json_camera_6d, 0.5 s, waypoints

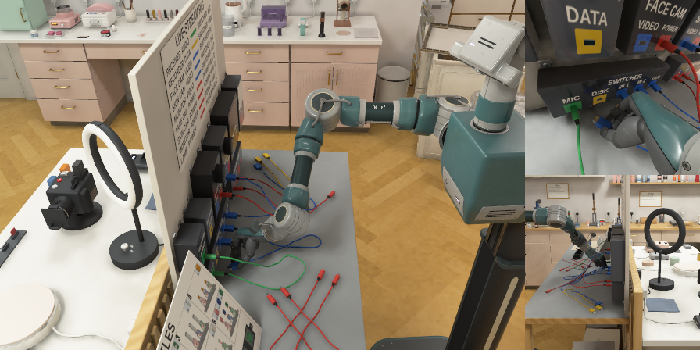R -63 241 1279, -31 90 31, -63 -44 64, 10, tips 23 33 125, 22 63 128, 5 53 123, -10 40 66, -21 39 60. Base. Camera 972, -3 -81 -58
{"arm": {"position": [-0.063, 0.241, 1.279], "rotation": [-0.712, -0.002, -0.702, -0.631, -0.438, 0.641], "gripper": 0.010, "thumb": [0.023, 0.033, 0.125], "index": [0.022, 0.063, 0.128], "middle": [0.005, 0.053, 0.123], "ring": [-0.010, 0.040, 0.066], "little": [-0.021, 0.039, 0.060]}, "base": [0.000, 0.000, 0.000]}

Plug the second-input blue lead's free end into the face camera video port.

{"arm": {"position": [-0.048, 0.191, 1.257], "rotation": [-0.793, -0.071, -0.605, -0.495, -0.503, 0.708], "gripper": 0.000, "thumb": [0.020, 0.055, 0.117], "index": [0.021, 0.052, 0.125], "middle": [0.005, 0.047, 0.120], "ring": [-0.009, 0.040, 0.065], "little": [-0.022, 0.039, 0.059]}, "base": [0.000, 0.000, 0.001]}
